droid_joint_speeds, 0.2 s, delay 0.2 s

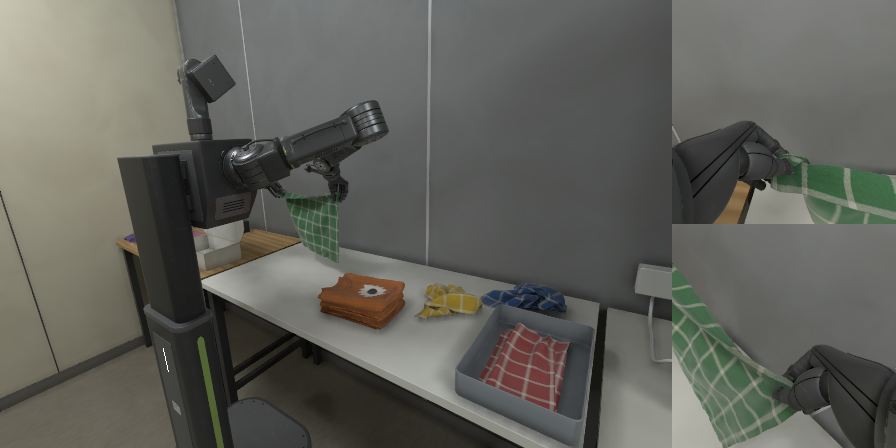R joints 119 50 -125 127 54 -51 88, 496 -126 324, 7 15 -99, 99 14 9, 0, tips 14 38 104, 18 45 106, 4 39 106, -11 39 102, -23 40 92. L joints 108 73 -121 123 38 -35 115, 537 224 323, 29 -59 -75, -92 -38 -6, 0, tips 14 -41 104, 17 -48 107, 3 -38 106, -11 -38 102, -23 -40 91. Torso joints 813. Base. Camera -468 -900 547, 75 61 -25, 61 -79 -6

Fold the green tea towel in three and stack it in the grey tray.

[-0.06, 0.02, -0.01, 0.01, -0.09, 0.00, 0.04, 1.00, 0.000, 0.000, 0.000, 0.000, 0.000, 0.000, 0.000, 0.000, 0.000, 0.000, 0.000, 0.000, 0.000, 0.000, 0.000, -0.45, 0.06, 0.26, 0.00, -0.69, 0.13, 0.85, 1.00, 0.000, 0.000, 0.000, 0.000, 0.000, 0.000, 0.000, 0.000, 0.000, 0.000, 0.000, 0.000, 0.000, 0.000, 0.000, -0.004, 0.000, 0.000, 0.00]
